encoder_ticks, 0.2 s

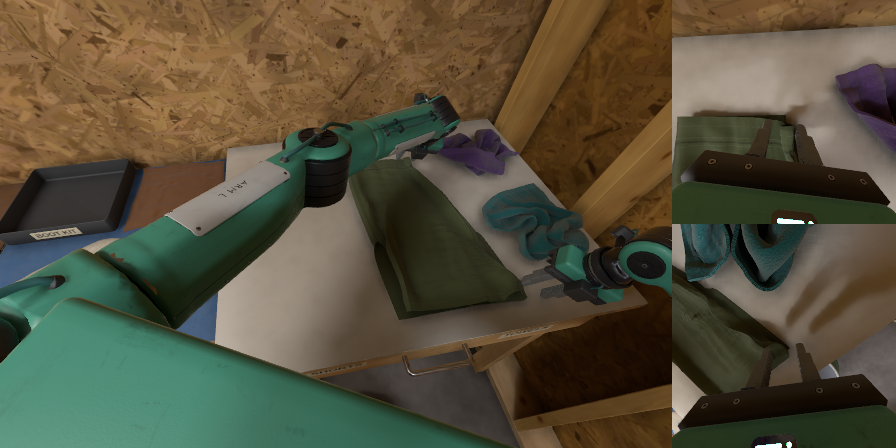R joints 45 65 -58 115 76 -69 57, 519 -292 171, 15 31 -94, -20 -92 -33, 35. L joints 78 -11 -93 21 59 -68 56, 857 30 171, 40 25 -88, 30 -94 -13, 35. Torso joints 661. Base. Head 17 52. Camera 129 19 737, 59 19 -79, 29 -96 0
2561,2782,1384,3355,2913,1259,2699,35,2937,1925,988,2282,2723,1277,2683,35,661,0,0,2048,2243,2634

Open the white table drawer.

2586,2798,1392,3366,2943,1238,2696,35,2963,1946,981,2336,2737,1246,2703,35,662,0,0,2048,2242,2634
